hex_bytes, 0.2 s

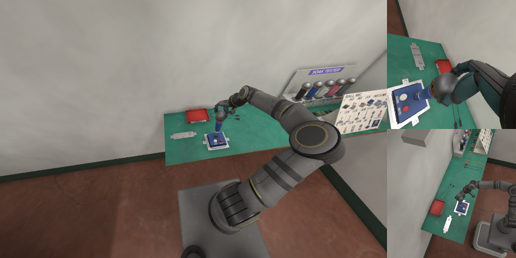R 159 528 539, 1 100 0, -66 1 76, 53, tips 12 6 104, 20 71 105, 5 71 105. Base. Camera 1558, 0 78 63, 100 0 0

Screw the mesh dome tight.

800800800809806B62851800800800800800800800800800800800800
